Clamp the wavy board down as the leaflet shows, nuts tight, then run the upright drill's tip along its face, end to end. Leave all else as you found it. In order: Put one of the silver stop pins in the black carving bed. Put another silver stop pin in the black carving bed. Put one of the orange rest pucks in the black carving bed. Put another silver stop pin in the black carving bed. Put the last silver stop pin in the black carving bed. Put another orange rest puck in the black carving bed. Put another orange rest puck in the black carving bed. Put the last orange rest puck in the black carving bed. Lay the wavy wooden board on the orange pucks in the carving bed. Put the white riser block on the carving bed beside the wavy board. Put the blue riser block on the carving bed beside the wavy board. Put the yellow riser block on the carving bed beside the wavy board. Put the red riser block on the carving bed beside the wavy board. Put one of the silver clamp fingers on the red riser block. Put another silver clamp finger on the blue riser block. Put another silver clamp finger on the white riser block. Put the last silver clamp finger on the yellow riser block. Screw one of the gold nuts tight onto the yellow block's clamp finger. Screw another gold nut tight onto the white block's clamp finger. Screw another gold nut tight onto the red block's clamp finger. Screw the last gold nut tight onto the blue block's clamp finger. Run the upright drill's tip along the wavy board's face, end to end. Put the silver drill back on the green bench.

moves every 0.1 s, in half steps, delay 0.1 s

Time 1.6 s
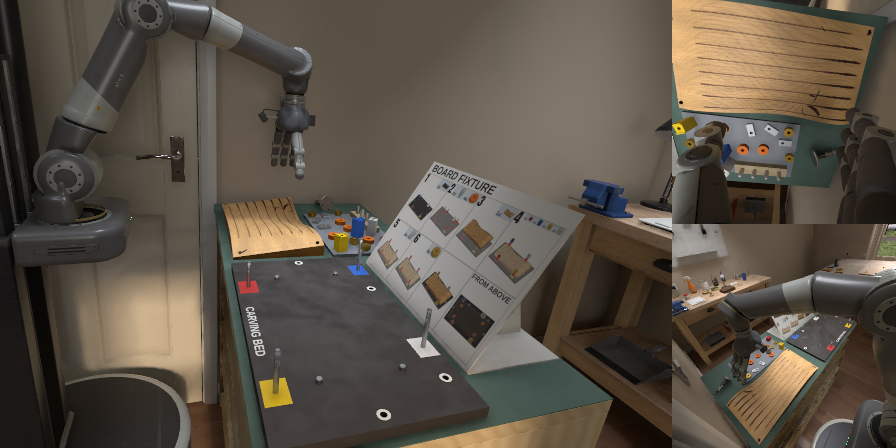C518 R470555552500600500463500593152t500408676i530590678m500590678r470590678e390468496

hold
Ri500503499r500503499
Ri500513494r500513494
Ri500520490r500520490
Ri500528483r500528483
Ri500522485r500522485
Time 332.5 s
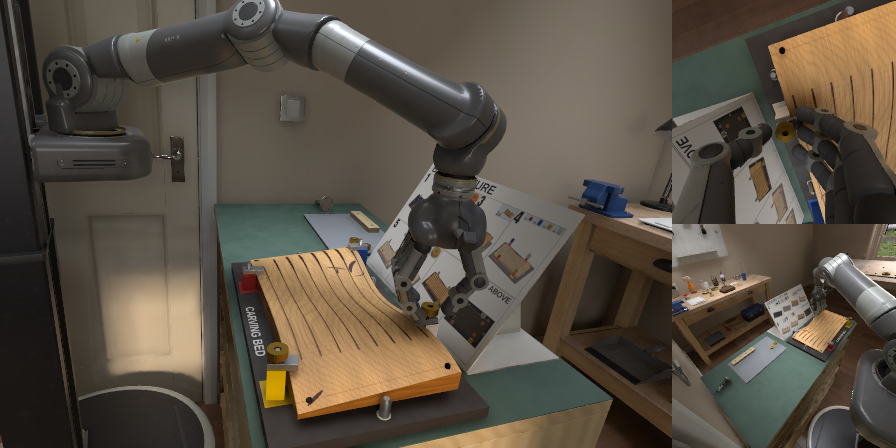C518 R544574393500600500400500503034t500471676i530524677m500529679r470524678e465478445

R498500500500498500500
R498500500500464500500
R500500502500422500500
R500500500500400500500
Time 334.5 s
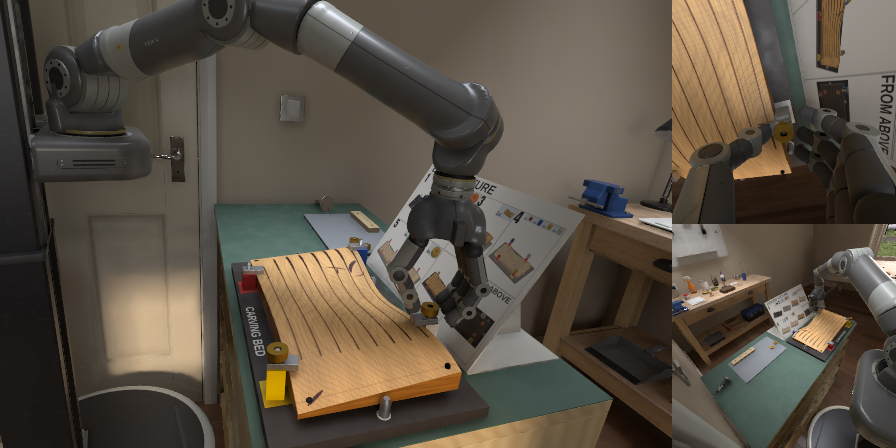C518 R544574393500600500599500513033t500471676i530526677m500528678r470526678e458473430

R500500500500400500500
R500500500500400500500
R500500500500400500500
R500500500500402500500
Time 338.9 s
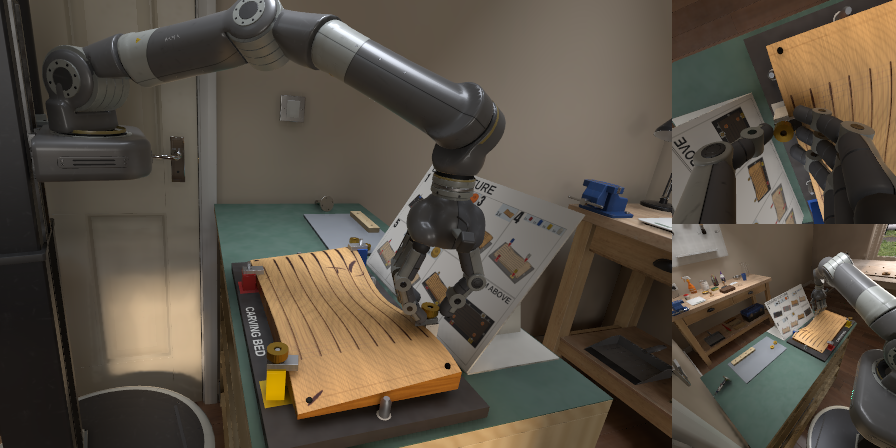C518 R544574393500600500400500504030t500473676i530521677m500527678r470520677e465477446

Ri500503500m500499499
Ri500502500r500502500
Rm500499500
hold
Ri500501500r500501500
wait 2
R500500500500456500500
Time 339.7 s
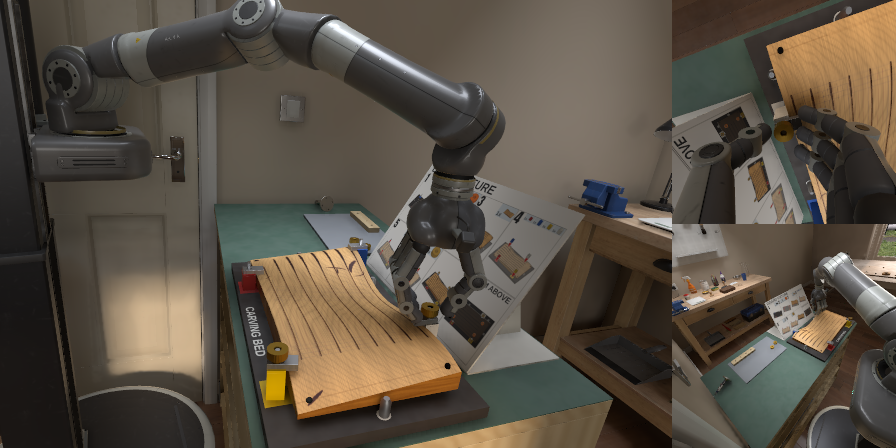C518 R544574393500600500400500503033t500471676i530527678m500527678r470527678e465477446

R500500498500410500500
R500498498500396500500
R500498500500396500500
R500500502500394500500
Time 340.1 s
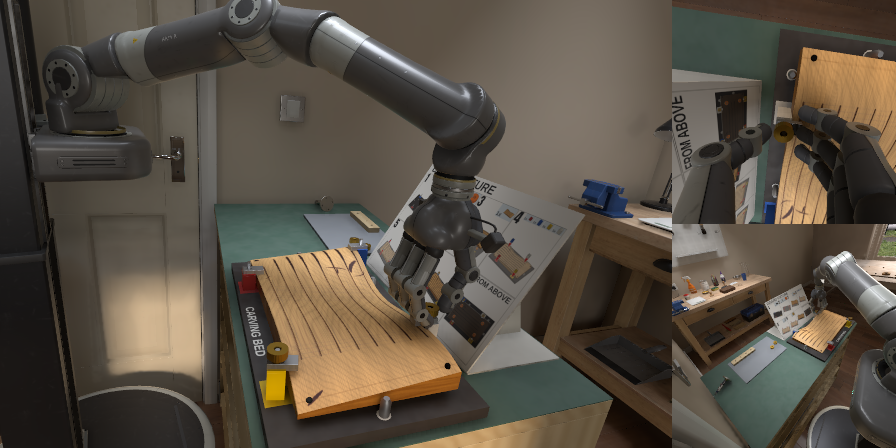C518 R544574393500600500412500452033t500471676i530527678m500527678r470527678e464476443

R502500500500394500500
R502498498500396500500
R500498500500396500500
R500500500500396500500
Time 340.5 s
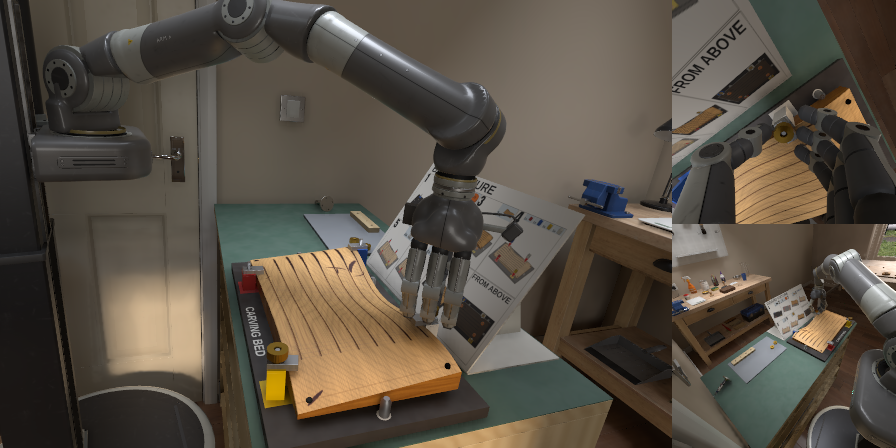C518 R544574393500600500465500406033t500471676i530527678m500527678r470527678e462475439

R500500500502396500500
R500500500502396500500
R500500502500396500500
R500500502500396500500
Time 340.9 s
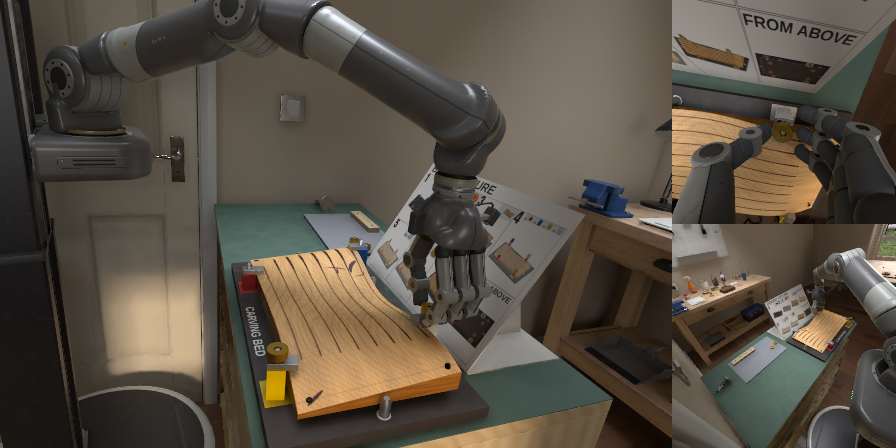C518 R544574393500600500551500414033t500471676i530527678m500527678r470527678e460474435

R500500502500396500500
R498500498500396500500e489498476
R498500500500396500500
R500498500500396500500
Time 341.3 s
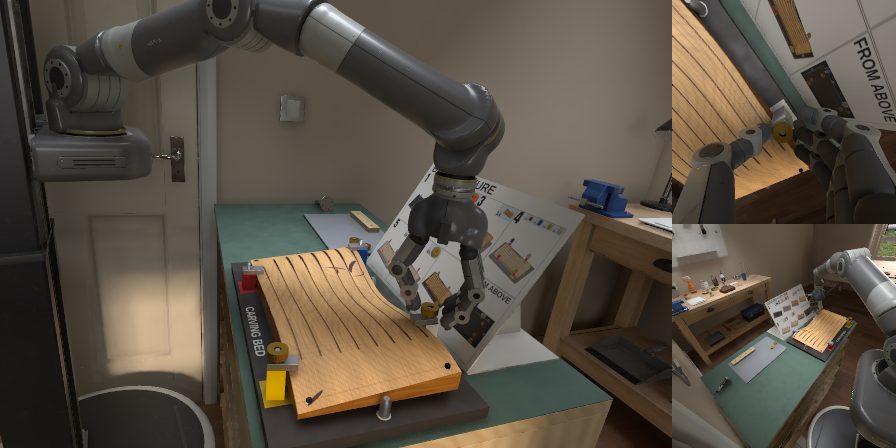C518 R544574393500600500597500477033t500471676i530527678m500527678r470527678e458473431

R500498502500396500500
R500500502500398500500
R498500500500400500500
R498500500500400500500
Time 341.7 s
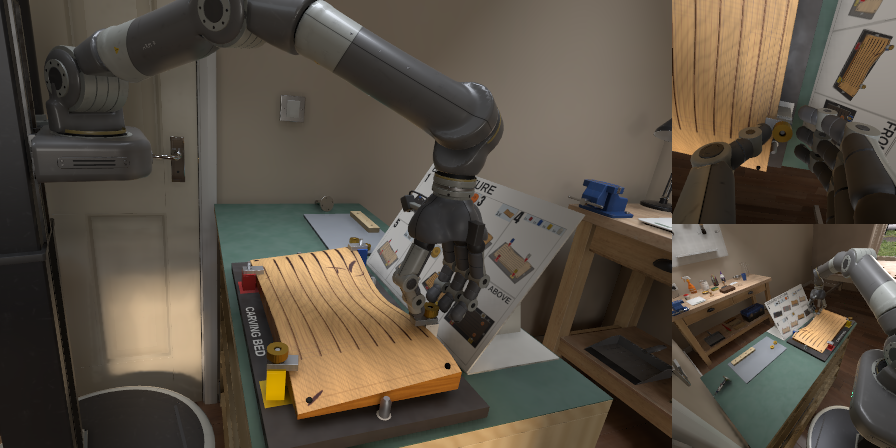C518 R544574394500600500584500554033t500471676i530527678m500527678r470527678e457473427

R500500500500400500500
R500500500500400500500
R500500502500400500500
R498500500500402500500t500506499i500495500m500495500r500495500
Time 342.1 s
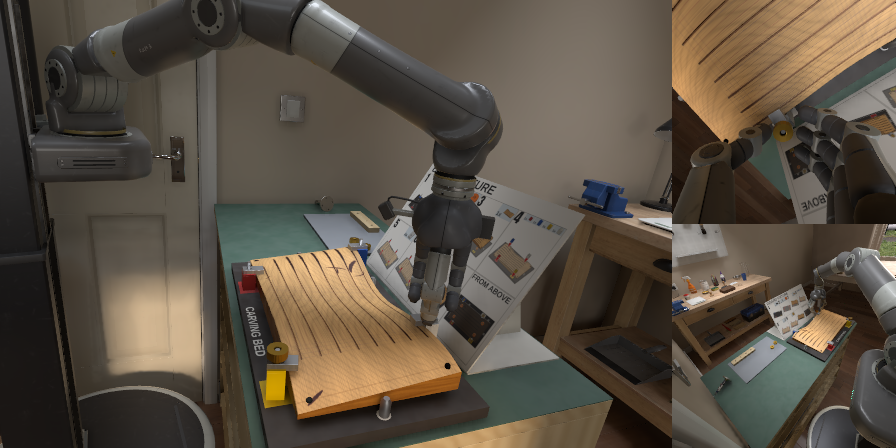C518 R544574394500600500523500597033t500471676i530527678m500527678r470527678e455474424

R498500500500400500500
R500500500500412500500m500495500r500495500
R500502500500452500500t500501500i500501500m500499500r500500499
R500500502500500500500t500504498i500500499m500498499r500499499
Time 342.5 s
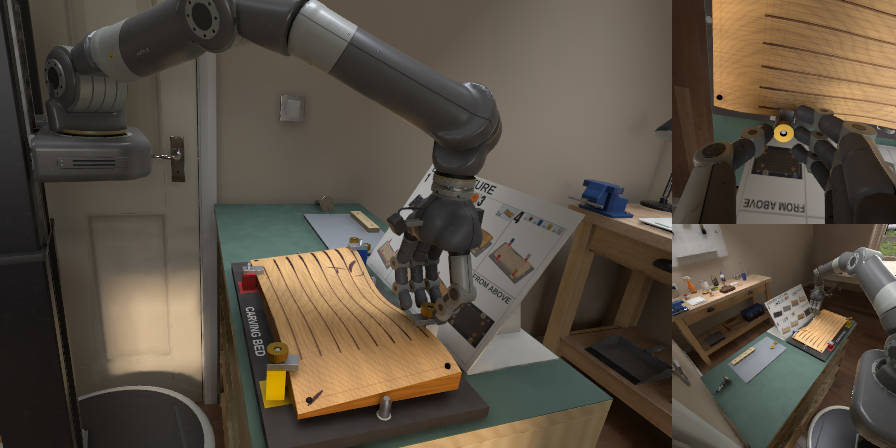C518 R544574393500600500452500588025t500475676i530523678m500523678r470523678e454474421

R500500502500550500500t500508497i500497499m500496498r500497499
R500500502500586500500t500511496i500495499m500495498r500496499
R500498502500600500500
R500498502500602500500t500510497i500497499m500494498r500497499
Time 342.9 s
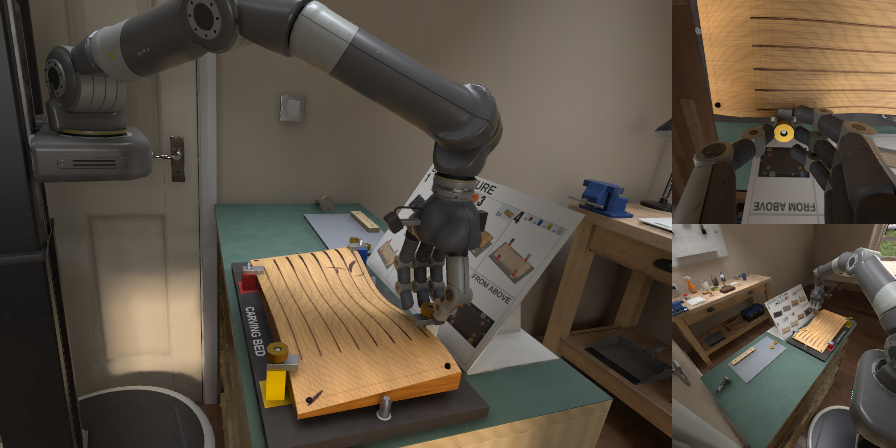C518 R544574393500600500479500598023t500476675i530521677m500523678r470520677e455474423

R501498504500600500500t500510497m500493498
R501498504500600500500e504496509
R501498504500602500500i500499500r500499500
R501498504500602500500
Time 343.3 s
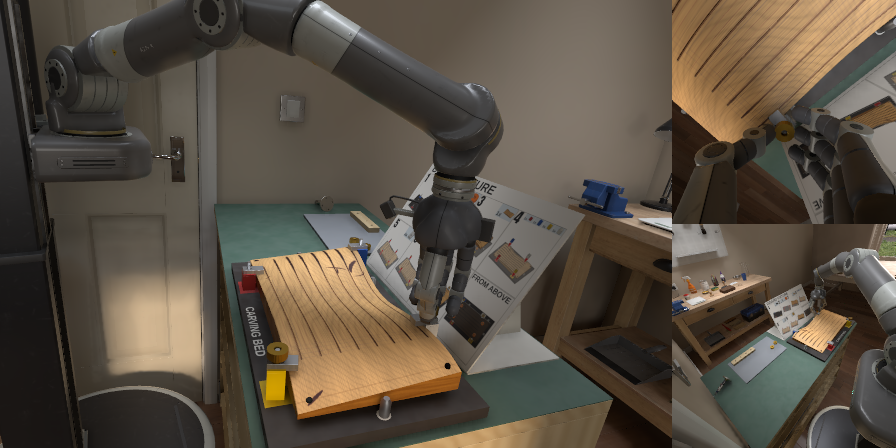C518 R544574393500600500553500585023t500477675i530518676m500523678r470518676e456474425

R503498504500602500500
R503498504500602500500
R503498504500604500500t500510497m500492498r500499500
R503498504500606500500
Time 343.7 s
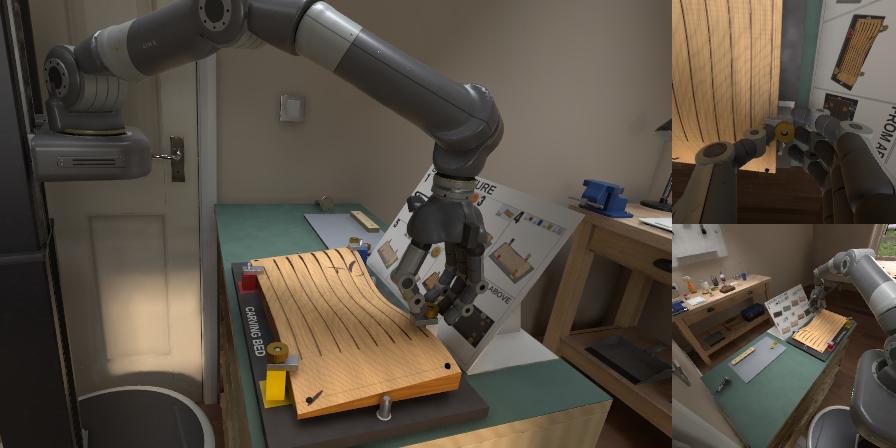C518 R544574393500600500597500523023t500477675i530518676m500523678r470517676e458473428

R504498501500606498500
R504498501500606498500m500493498
R504498501500606500500t500510497
R504498499500606500500t500509497r500501500
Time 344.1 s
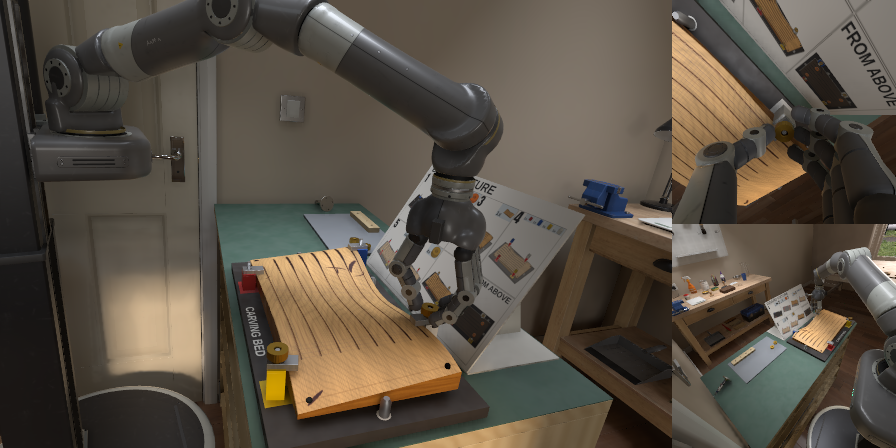C518 R544574393500600500584500446023t500477676i530518676m500523678r470516676e459473432

R504498499500604500500t500508497i500501500m500494498
R502498500500604500500
R502498500498606500500
R502498498498606500500m500493498
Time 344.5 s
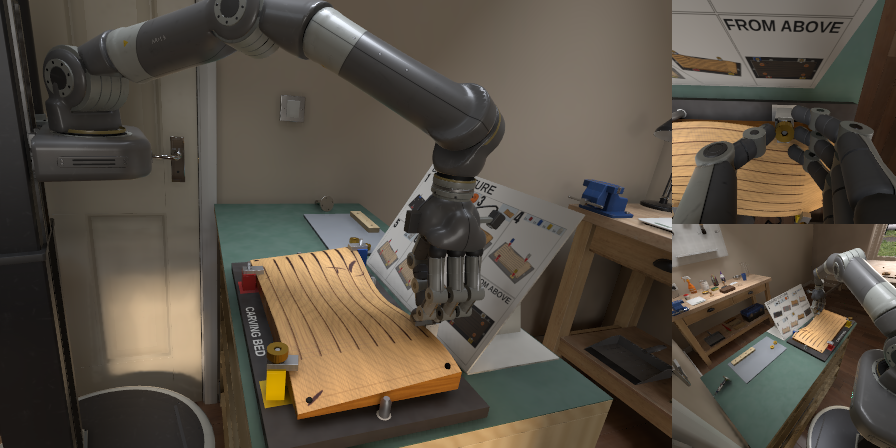C518 R544574393500600501520501402023t500477675i530518676m500523678r470517676e461474436

R502498498500606498500t500509497i500499500
R502498498500606498500t500510497m500492498r500499500
R500498498500606500500e505504513
R500498498500606500500t500509497
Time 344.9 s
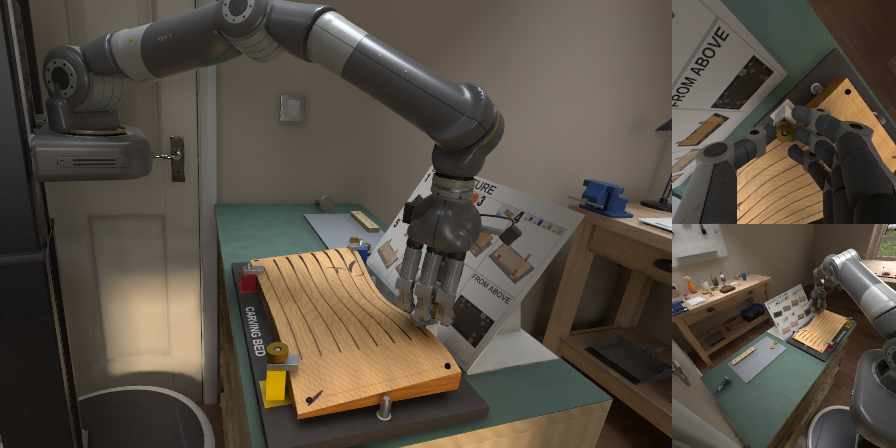C518 R544574394500600501443501418023t500477675i530518676m500523678r470517676e463475441

R500498498500606500500
R498498498498604500500t500507498r500500501
R498498498498584500500t500504499m500495499
R498496498500542500500t500501500m500499500r500500499
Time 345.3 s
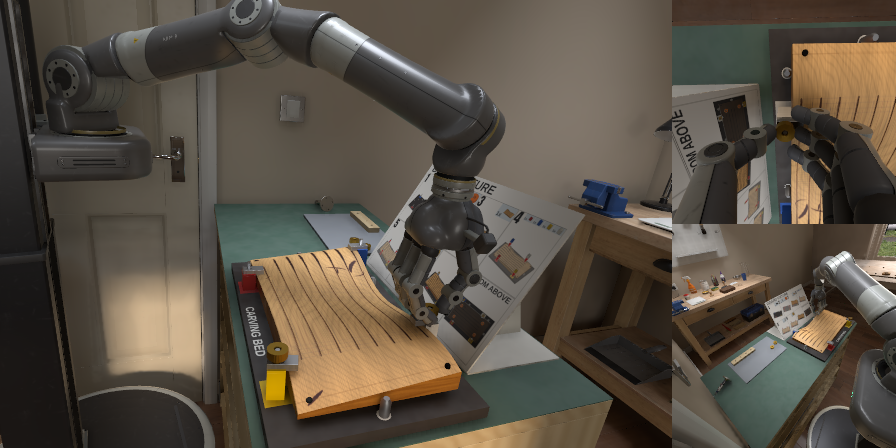C518 R544574394500600500401500484023t500478675i530517676m500524678r470517676e464477445

Rt500499500i500502500m500502500r500501499
R498498498500500500500t500498499i500503500m500503499r500503499
R498498500500500500500t500497499i500505500m500504499r500505500
Rt500497499m500503500
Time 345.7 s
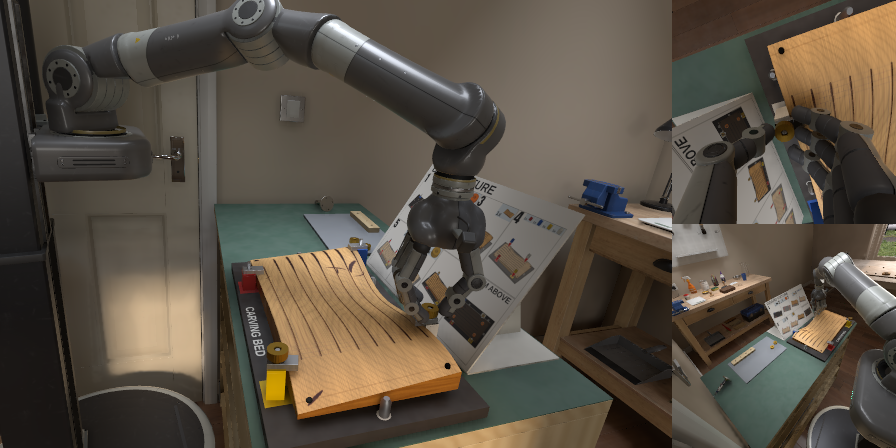C518 R544574393500600500400500503027t500475676i530519676m500525678r470517676e465477445

Rm500501500
hold
Rt500499500i500503501r500504501
Ri500503501
R500500500500480500500t500499501i500504502r500505502
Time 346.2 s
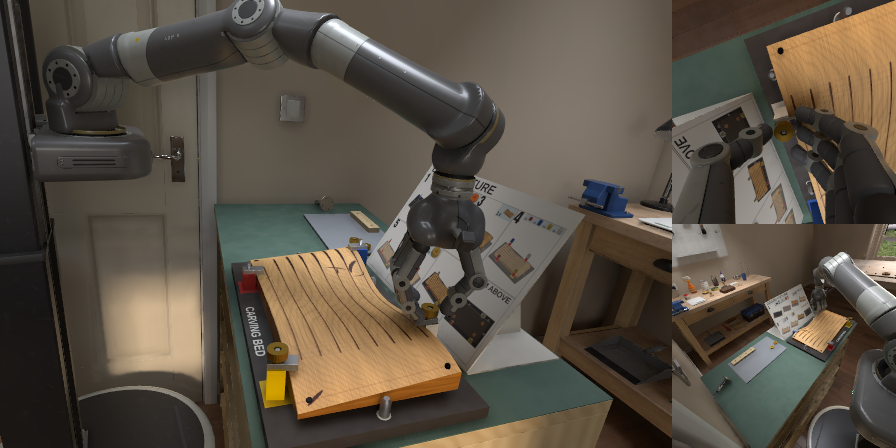C518 R544574393500600500400500503032t500472675i530523676m500528678r470522676e465477446

R500500500500438500500
R500498498500406500500
R500498498500396500500i500501500
R500500498500396500500
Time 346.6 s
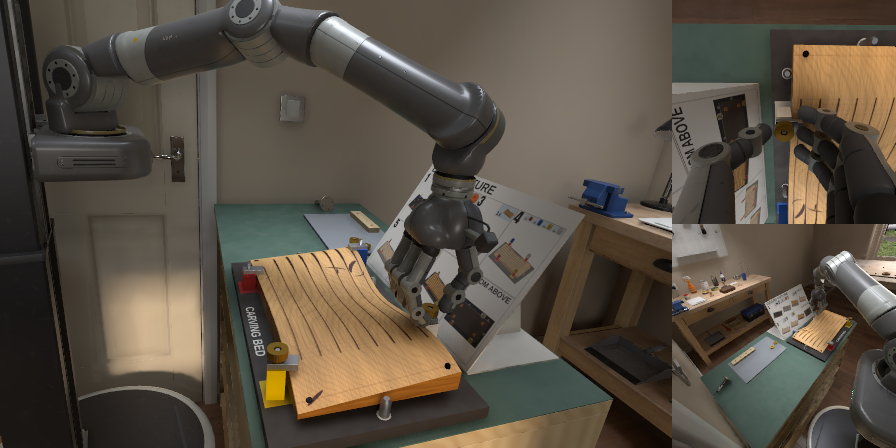C518 R544574393500600500407500463033t500471676i530526678m500528678r470526678e464476443

R500500500500396500500
R500500500500396500500
R500500502500396500500
R502498500500396500500
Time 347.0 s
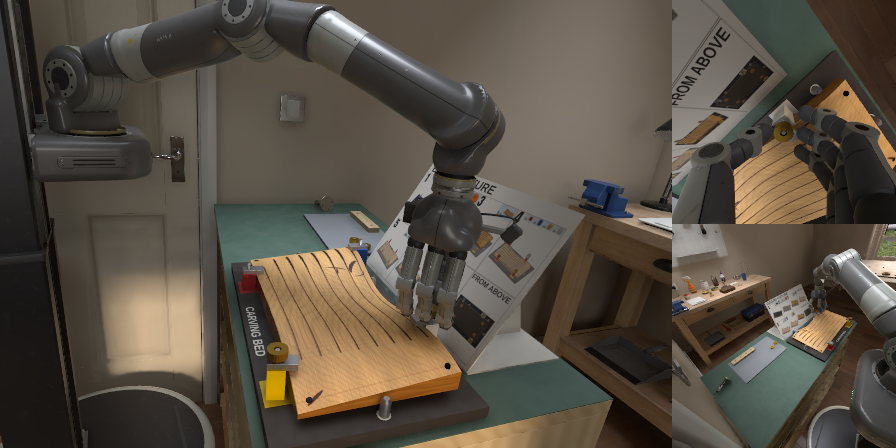C518 R544574393500600500462500407033t500471676i530527678m500528678r470527678e462474439

R502498500500394500500
R500500500500394500500
R498502502502396500500
R500500500500396500500
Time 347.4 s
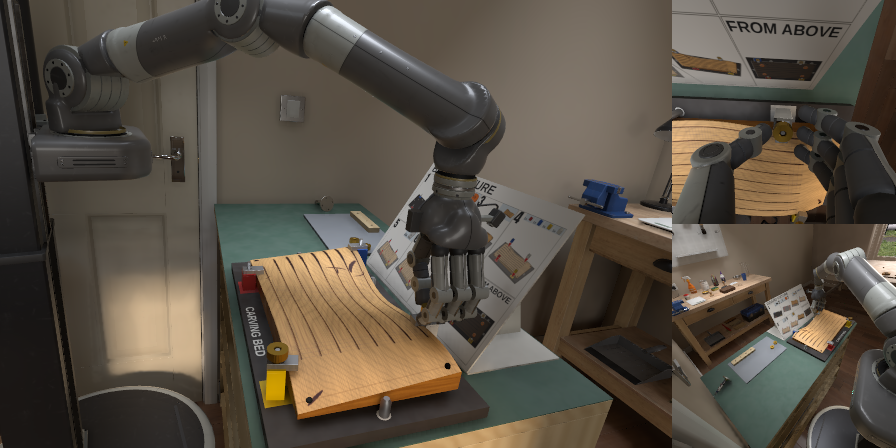C518 R544574393500600500541500409033t500471676i530527678m500528678r470527678e460473436

R500498500500396500500
R500498502500396500500
R500500502500396500500
R500500500500396500500
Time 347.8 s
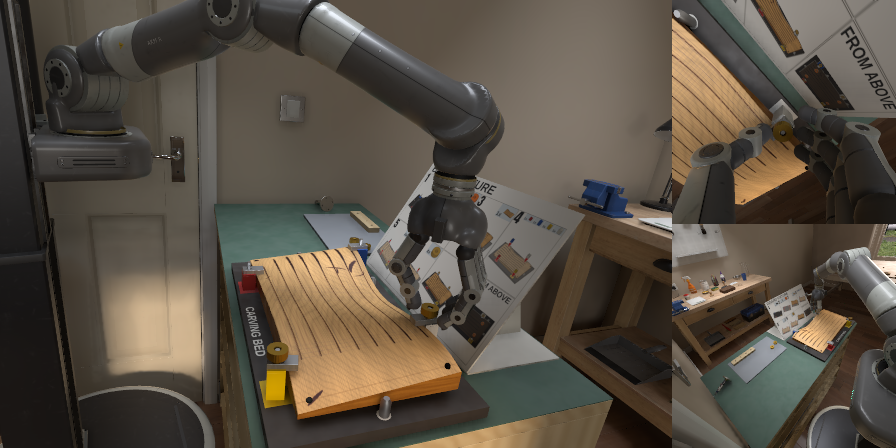C518 R544574393500600500594500466033t500471676i530527678m500528678r470527678e459473432

R500500500500396500500
R498500500500398500500
R498500502500400500500
R500500500500400500500
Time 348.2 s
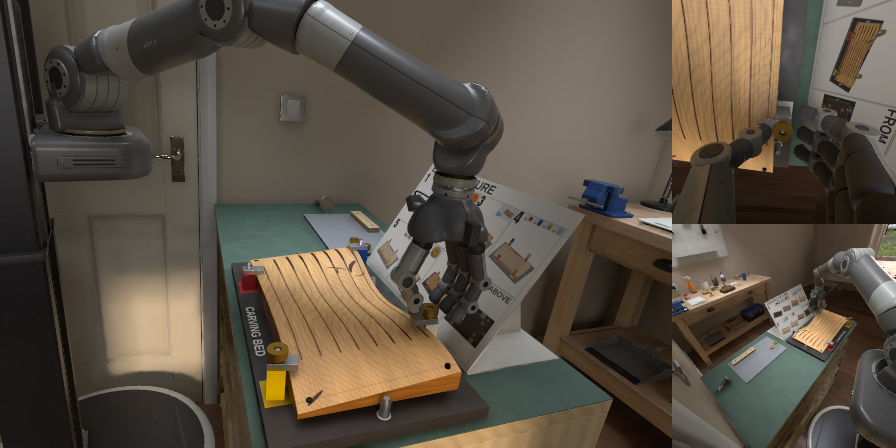C518 R544574393500600500590500544033t500471676i530527678m500528678r470527678e457473428

R500500500500400500500
R498500502500400500500e492504479
R498500500498400500500
R498502500500400500500t500504500i500497500m500497500r500497500
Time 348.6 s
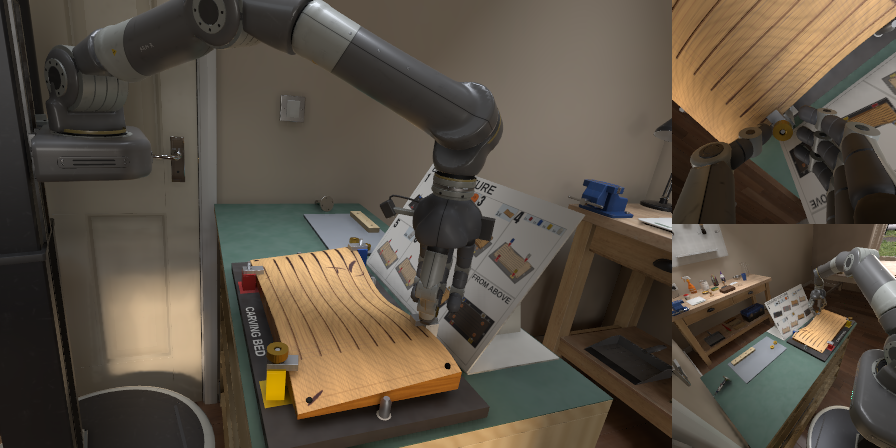C518 R544574394500600500543499590033t500471676i530527678m500528678r470527678e455473424

R500502500500400500500t500506500i500495500m500496500r500495500
R500502500500402500500i500495500m500496500
R500500500500428500500t500501500i500495500m500496500r500495500
R500500502500468500500m500496500
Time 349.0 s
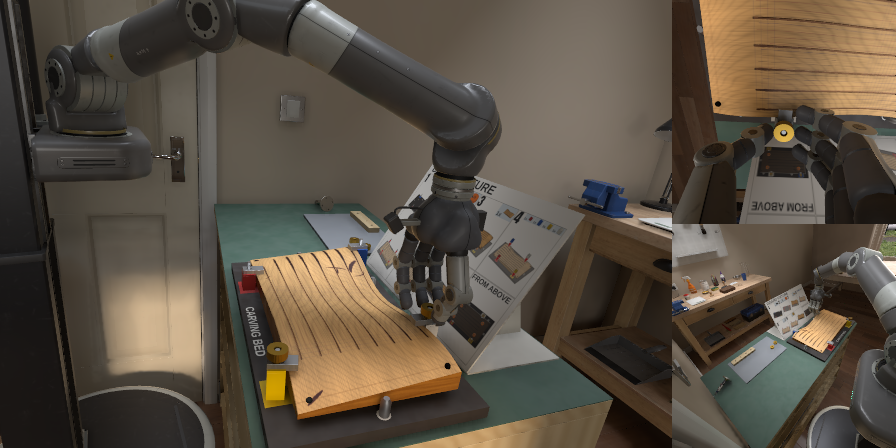C518 R544574393500600500460500591026t500475676i530523678m500524678r470523678e454474421

Rt500504499i500499500m500499500r500499500
R500500502500500500500t500509497i500498499m500498499r500499499
Rt500513495i500496498m500497498r500497498
Rt500513495m500495498r500496498
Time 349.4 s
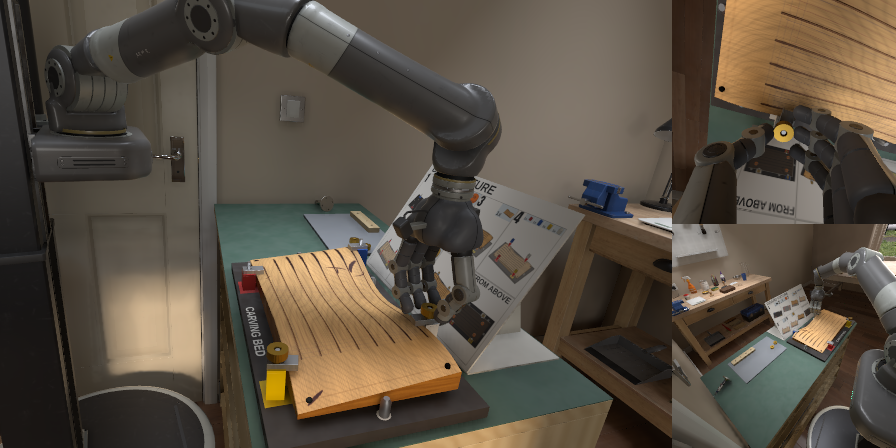C518 R544574393500600500447500585024t500475676i530520678m500523678r470520678e454475421

R498498502500528500500i500497499m500494498
R499498504500568500500t500513495i500497499m500492498r500497499
R499498504500594500500t500514495
R499498504500602500500i500497499m500491498r500497500
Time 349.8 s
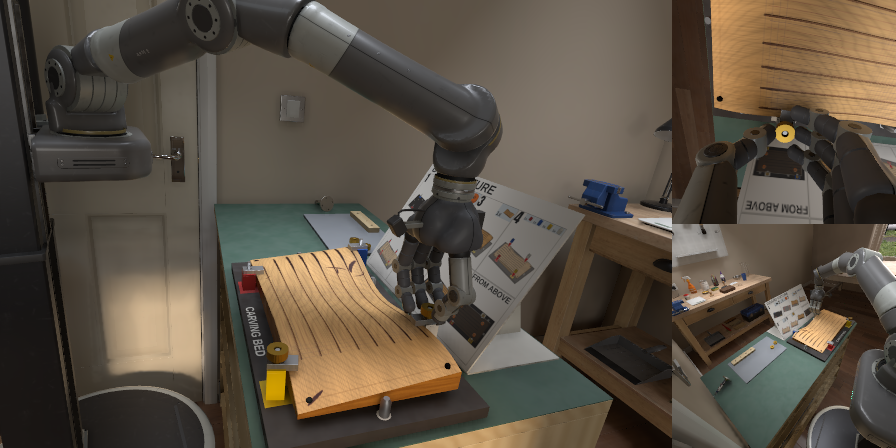C518 R544575393500600500460500592022t500478675i530517676m500524677r470517676e455475422

R499498504500602500500r500498500
R501498506500602500500t500512496i500499500r500499500
R501498506500602500500t500510496i500501500m500491497r500501500
R503498505500602500500t500509497i500502501m500492498
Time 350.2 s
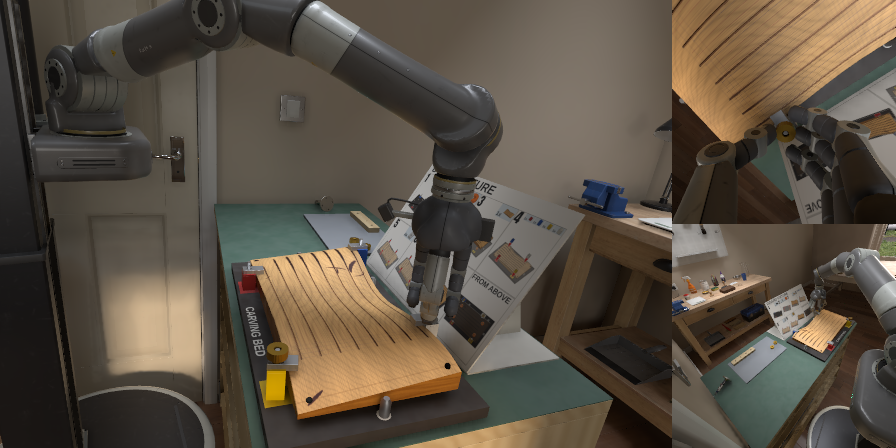C518 R544575393500600500543500590022t500479675i530514675m500524678r470514676e456474425

R503498505500602500500m500493498r500502501
R503498504500602500500t500509497
R505498503500604500500e502500512
R505498503500606498500t500509497i500501500
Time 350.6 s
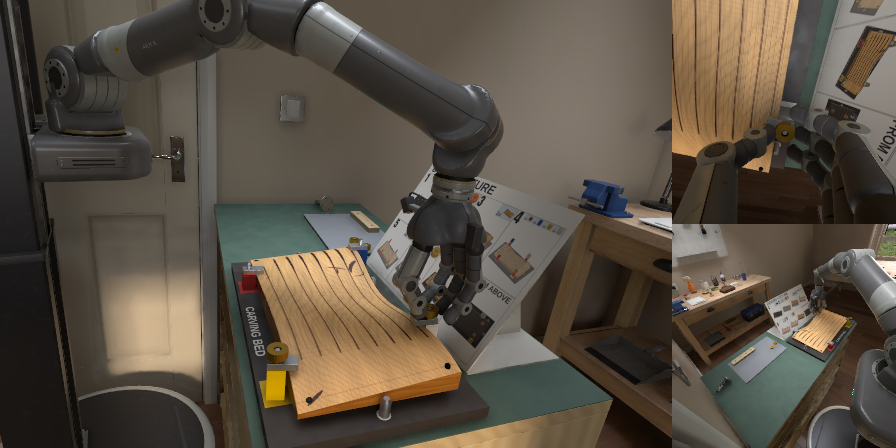C518 R544575393500600500594500535022t500478676i530516676m500523678r470516676e458474428

R504498501500606498500t500509497m500494498r500501500
R504498501500606500500
R504498501500606500500t500508497
R504498499500606500500t500509497
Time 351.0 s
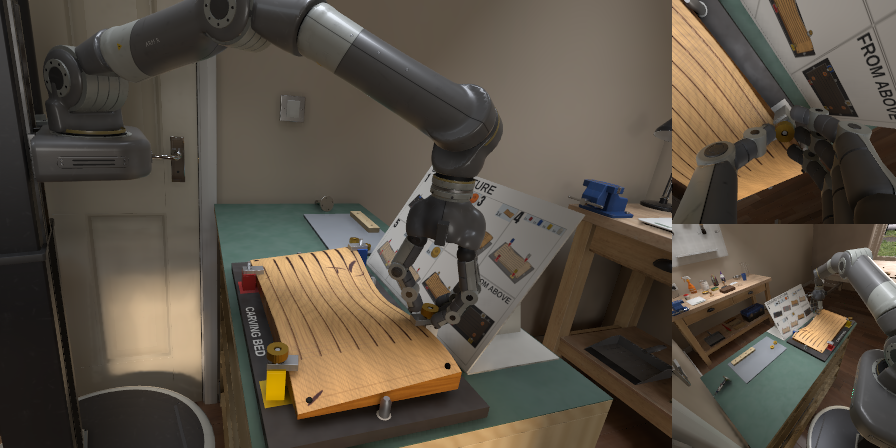C518 R544575393500600500590500457022t500477676i530516676m500523678r470516677e459473431

R504498499500608500500
R504498499498608498500t500510497
R502498498498606498500r500499500
R502498498500606500500
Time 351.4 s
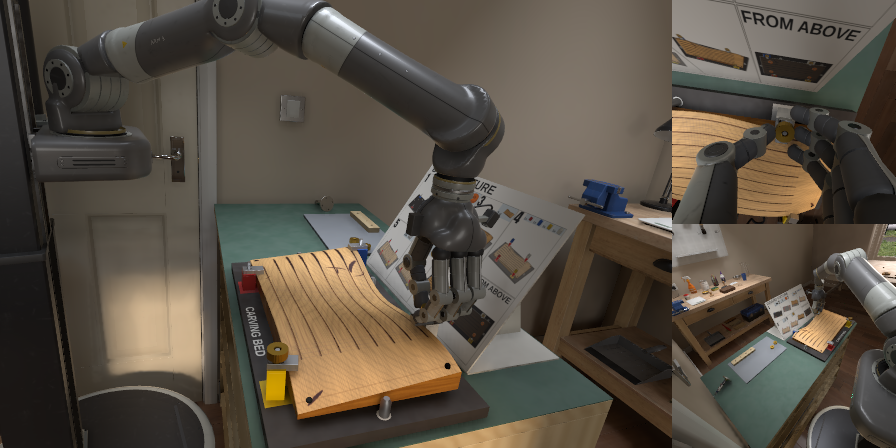C518 R544575394500600500531500405023t500477676i530516676m500524678r470517677e461474436

R499498496500606500500i500499500m500492498
R501498496500606500500t500508497
R499498496498608500500
R499500496498608500500t500507498i500501500r500501500
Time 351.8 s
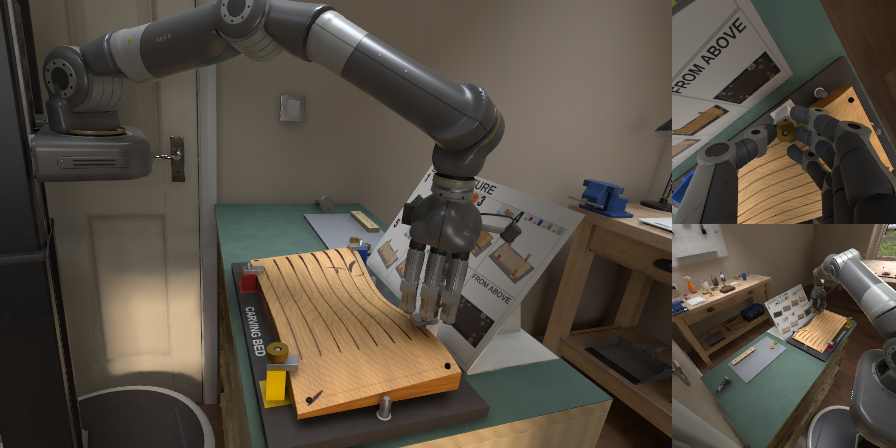C518 R544574394500600501454501411022t500478676i530516676m500524678r470516677e462475440

R499500496500606500500t500506498m500492498
R499500494500606500500m500493498
R497500496498604500500t500505498m500494498
R497498496498570500500t500502499m500498499
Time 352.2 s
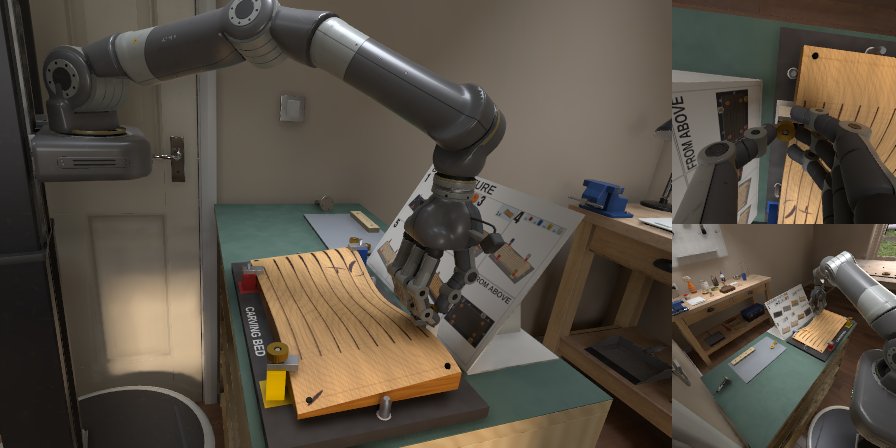C518 R544574394500600501407500462023t500478676i530517676m500524678r470517677e464477444

R497498495500528500500t500501500m500501500
Rt500499500i500502500m500502500r500502500
Rt500498500i500503500m500504500r500503500
Rt500497499i500505500m500505500r500505500
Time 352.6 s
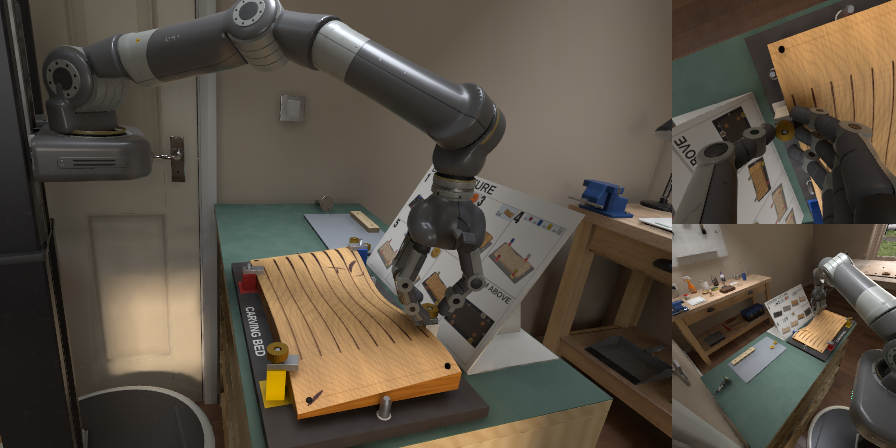C518 R544574394500600501400500503025t500476676i530517676m500525678r470517677e465478446

Rt500495499i500506501m500503500r500507501
Rt500495499i500506501m500499500r500507501
Ri500505501m500498500
Rt500499500
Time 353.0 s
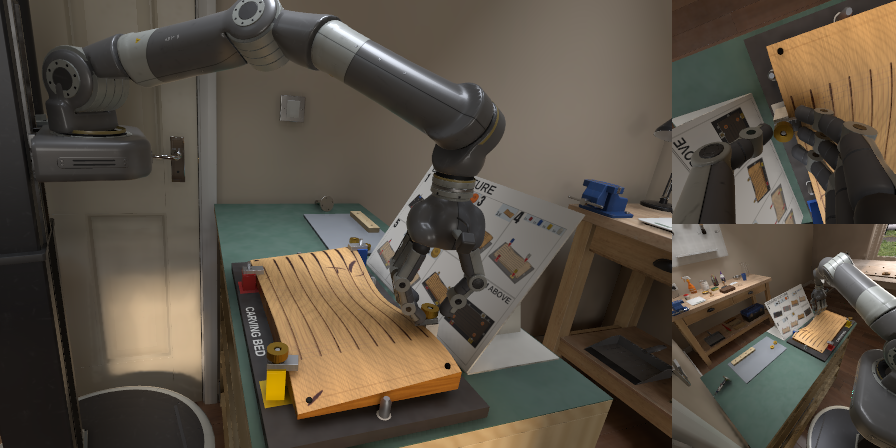C518 R544574393500600500400500503033t500472675i530523677m500529678r470524677e465477446

Ri500502501
hold
R500500502500498500500
R500500500500464500500
R500500500500422500500
